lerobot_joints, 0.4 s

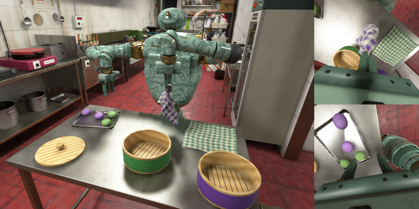R joints 91 72 -80 130 126 -113 5, 386 -302 146, 0 0 -100, -100 1 0, 60. L joints 112 25 -85 94 144 -123 134, 492 90 258, 0 0 -100, -36 93 0, 3. Torso joints 275. Base. Camera 1297 308 554, -86 -29 -42, -32 95 1
{"right_j1.pos": 91.4, "right_j2.pos": 72.1, "right_j3.pos": -80.2, "right_j4.pos": 129.9, "right_j5.pos": 126.0, "right_j6.pos": -113.3, "right_j7.pos": 5.3, "right_grip.pos": 55, "left_j1.pos": 111.5, "left_j2.pos": 25.3, "left_j3.pos": -84.6, "left_j4.pos": 94.5, "left_j5.pos": 144.2, "left_j6.pos": -123.0, "left_j7.pos": 134.2, "left_grip.pos": 3, "t1.pos": 275.1, "forward.pos": 0.0, "left.pos": 0.0, "turn_left.pos": 0.0}

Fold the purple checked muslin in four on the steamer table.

{"right_j1.pos": 91.4, "right_j2.pos": 71.7, "right_j3.pos": -80.3, "right_j4.pos": 129.5, "right_j5.pos": 126.1, "right_j6.pos": -113.4, "right_j7.pos": 5.4, "right_grip.pos": 55, "left_j1.pos": 111.3, "left_j2.pos": 25.3, "left_j3.pos": -84.6, "left_j4.pos": 94.0, "left_j5.pos": 144.1, "left_j6.pos": -123.1, "left_j7.pos": 133.9, "left_grip.pos": 4, "t1.pos": 275.0, "forward.pos": -42.4, "left.pos": -29.2, "turn_left.pos": 2.4}
